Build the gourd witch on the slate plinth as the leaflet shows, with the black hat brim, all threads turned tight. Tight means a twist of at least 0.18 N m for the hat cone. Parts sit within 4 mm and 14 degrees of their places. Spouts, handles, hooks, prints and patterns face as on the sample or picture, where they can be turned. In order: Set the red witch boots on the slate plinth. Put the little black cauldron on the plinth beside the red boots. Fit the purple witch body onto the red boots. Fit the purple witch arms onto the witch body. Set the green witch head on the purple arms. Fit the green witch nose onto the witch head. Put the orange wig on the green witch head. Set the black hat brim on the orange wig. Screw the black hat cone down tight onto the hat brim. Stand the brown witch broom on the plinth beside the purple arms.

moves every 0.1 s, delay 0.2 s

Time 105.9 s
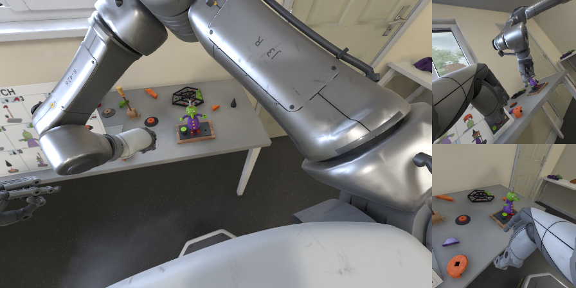C553 R434610330468589533573501568045t512509634i517593635m507547580r489543571e488511322 L389604289545562564470578445000t523452587i519448634m507453580r489456571e352524195

R487509507506485511500 L502498499
R487509507506485511500
R487510507506485511500
R487511507505485512500
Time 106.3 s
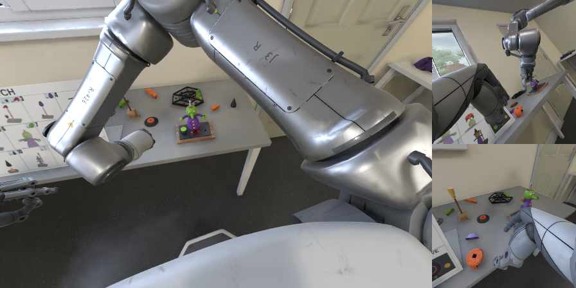C553 R427614333449580531556503583045t512509634i517593635m507547580r489543571e489514324 L388604289545562564470578445000t523452587i519448634m507453580r489456571e352524195

R486514508504485511500
R486519508503486511500
R486522507502489509500
R490522504501494505500
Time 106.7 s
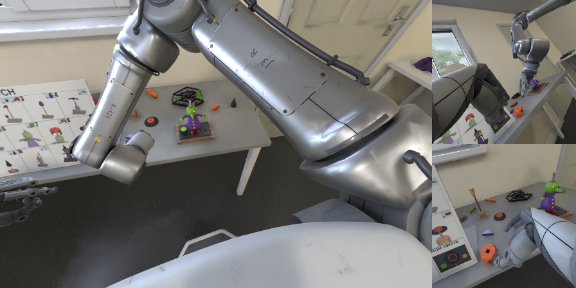C553 R420619336432569523536505593045t512509634i517593635m507547580r489543571e489519327 L388604288545562564470578445000t523452587i519448634m507453580r489456571e352524195

R494518502501498502500
R498509501
hold
R502499500
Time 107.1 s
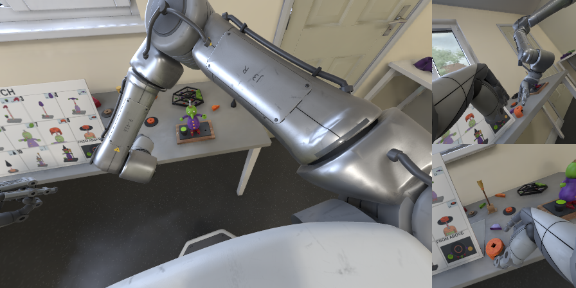C553 R415626337426565518528505596045t512509634i517593635m507547580r489543571e488526327 L388604288545562564470578445000t523452587i519448634m507453580r489456571e352524195

hold
hold
hold
L501498498
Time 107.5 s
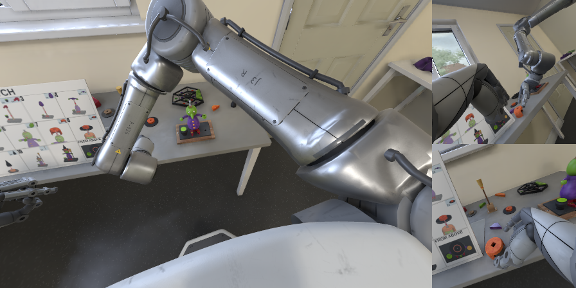C553 R415627338426564519529505596045t512509634i517593635m507547580r489543571e487527328 L388604288545562564470578445000t523452587i519448634m507453580r489456571e352524195

R501498499 L501497498
hold
hold
R501499500
hold
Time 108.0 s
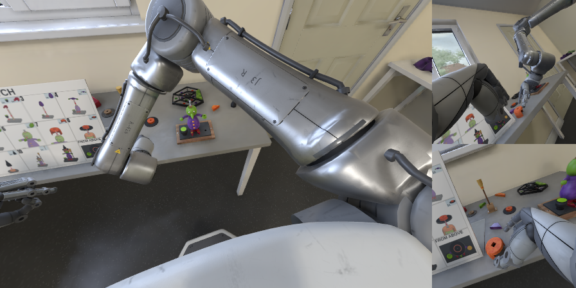C553 R415627337426564519529505596045t512509634i517593635m507547580r489543571e487526328 L388604288545562564470578445000t523452587i519448634m507453580r489456571e352523196

R498502501
R494506502
R490509502
R489510503
R490509502
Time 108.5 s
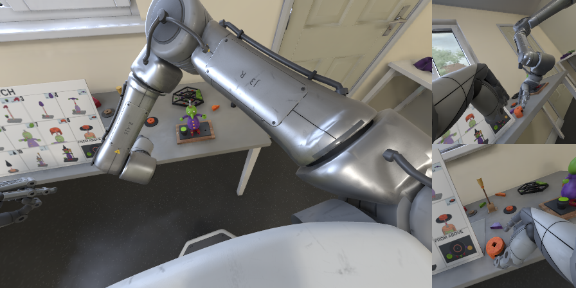C553 R413629338426564519529505596045t512509634i517593635m507547580r489543571e486529327 L388604288545562564470578445000t523452587i519448634m507453580r489456571e352523196

R491508502e498515501
R494504501e501512503
Re501507502
R501499500
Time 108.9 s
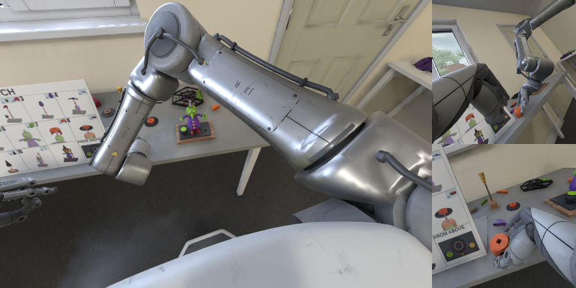C553 R409632339426564519529505596045t512509634i517593635m507547580r489543571e485533327 L388604288545562564470578445000t523452587i519448634m507453580r489456571e352524196

hold
Rt500499500i500499500
Rt501502500i500495500
Rt501503500i500495500
Ri500495500
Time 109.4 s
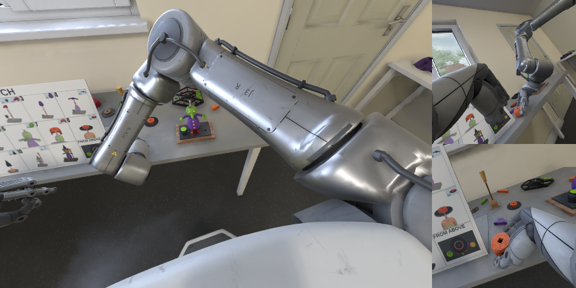C553 R408633340426564519529505596045t512509634i517593635m507547580r489543571e485534328 L388604288545562564470578445000t523452587i519448634m507453580r489456571e352523196

Rt501503500i500495500
Ri500495500
Rt501503500i500495500
Ri500495500
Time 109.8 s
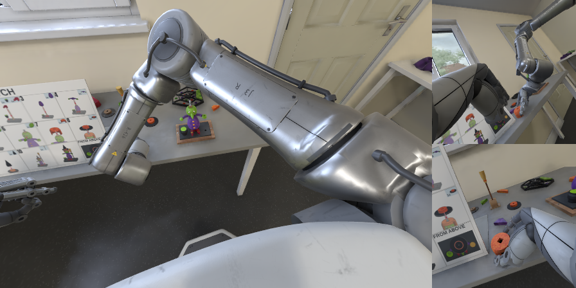C553 R408633340426564519529505596038t512512634i517586635m507547580r489543571e485534327 L388604288545562564470578445000t523452587i519448634m507453580r489456571e352523196

Rt501503500i500495500
Ri499495500
Rt500501500i500498500
Rt500509499i501491498m500500498r500500498
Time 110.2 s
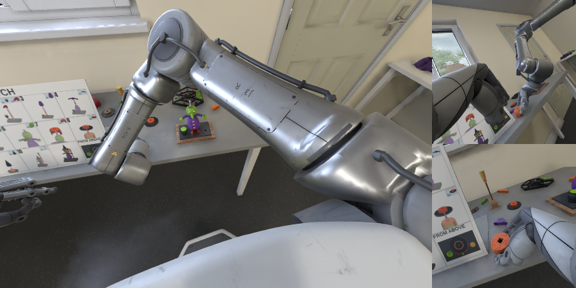C553 R408633340426564519529505596033t513514634i516580636m507547580r489543571e485534327 L388604288545562564470578445000t523452587i519448634m507453580r489456571e352523196

Rt501517498i502484497m500500496r500500497
Rt501520497i502481496r500500497
Rt501522496i502480495m500500497r500500497
R502493500t501522496i502479495m500500497r500500497
R503484500t501521497m500500497r500500497
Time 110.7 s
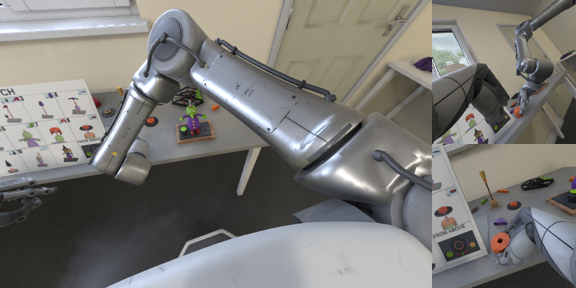C553 R408633340426564519529505596030t513516634i516578635m507547576r489543567e485534327 L388604288545562564470578445000t523452587i519448634m507453580r489456571e352523196

R509471503500503500500t501521497m500500497r500501497
R517462506500507500500t501521497m500500497r500501497
R525456510500510500500t501522496m500500497r500501497
R530455512500512500500t501522496m500500497e518463503
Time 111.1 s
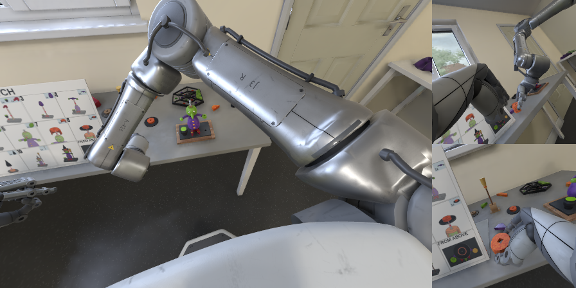C553 R412623341427564522533505594030t513516634i516578635m507547572r489544563e489526329 L388604288545562564470578445000t523452587i519448634m507453580r489456571e352523196

R534455514500514500500t501522496m500501497r500501498
R534455515500514500500t501521496
R536457516500515500500t500521497r500502499
R537458517500515500500t500521497i503479495
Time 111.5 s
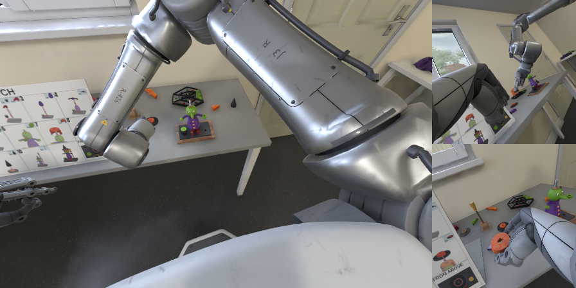C553 R424605347432564534549505587031t513516634i516578635m507548568r489545561e497511330 L388604288545562564470578445000t523452587i519448634m507453580r489456571e352523196

R539462517500515500500t500521497
R542465518500516500500t500522496
R545471520500516500500t500522496e528479503
R547477522500516500500t500522496e528483504
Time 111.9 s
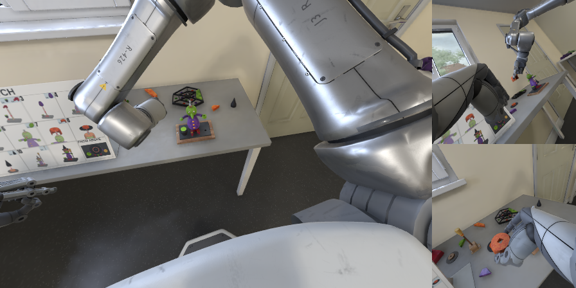C553 R438591354439564546564506577031t513516634i516578635m507548568r489547560e506502331 L388604288545562564470578445000t523452587i519448634m507453580r489456571e352523196

R549485523500516500500t500522496e528489506
R551493524500516500500t500522496
R549500523500514499500t500522496
R543504520500512499500t500521496
